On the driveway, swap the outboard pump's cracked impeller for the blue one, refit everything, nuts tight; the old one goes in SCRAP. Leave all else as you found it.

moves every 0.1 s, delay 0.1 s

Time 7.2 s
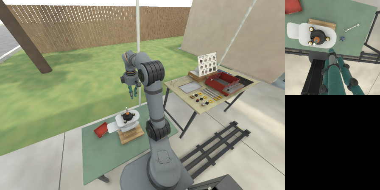C542 R482629387500600500519500598026e510548335

R500521500e500521500
R500520500e500520500
R500519500e500520500
R500520499e500520500
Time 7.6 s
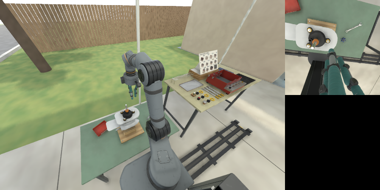C542 R482629387500600500519500598026e510549335

R500519500e500520500
R500520500e500520500
R500520500e500520500
R500520500e500520500
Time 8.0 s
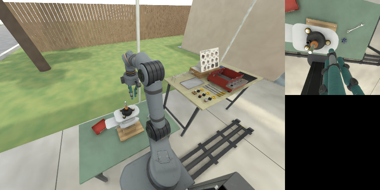C542 R482629386500600500518500598026e510548335

R500518500e500520500
R500519500e500520500
R500520500e500520500
R500521500e500520500
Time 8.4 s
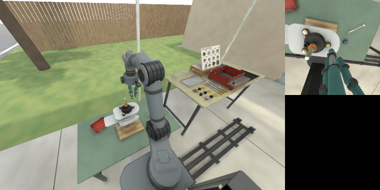C542 R482629386500600500518500598026e510549335

R500520500e500520500
R500520500e500520500
R500519500e500520500
R500519500e500520500
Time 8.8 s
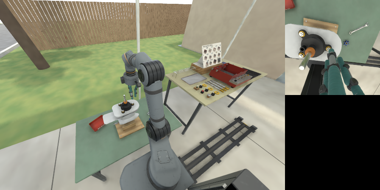C542 R482629386500600500519500598026e510549335

R500516500e500520500
R500512500e500518499
R500507500e500511500
hold
